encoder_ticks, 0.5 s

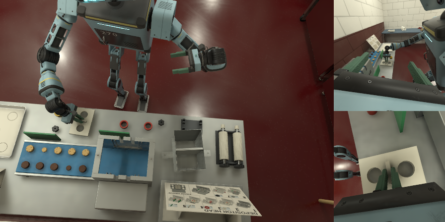R joints 64 27 -49 70 -106 76 -68, 546 -148 55, -3 49 -87, 100 6 0, 12. L joints 35 51 40 118 -48 91 -43, 330 348 521, 27 -94 -18, -93 -22 -28, 110. Torso joints 456. Base. Camera 1025 367 1506, -41 -1 -91, -18 98 7
2777,2351,1485,2847,847,2914,1277,12,2445,2632,2505,3396,1505,3083,1559,110,456,0,0,2048

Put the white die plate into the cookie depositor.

2867,2334,1494,2920,860,3007,1403,0,2443,2631,2505,3396,1505,3084,1558,110,457,0,0,2048
